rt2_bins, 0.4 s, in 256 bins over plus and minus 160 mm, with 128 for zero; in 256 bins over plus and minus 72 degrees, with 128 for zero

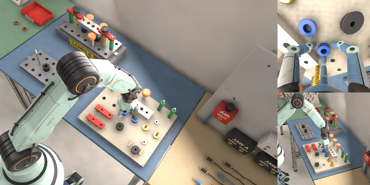R 437 -155 17, 0 0 -100, -50 86 0, 47, tips 0 -31 146, 27 16 147, -27 16 147. Base. Camera -61 -377 1149, 48 18 -86, 57 -81 16

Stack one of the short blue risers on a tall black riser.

0 128 128 128 128 128 128 191 128 132 128 124 125 128 133 125 128 128 128 128
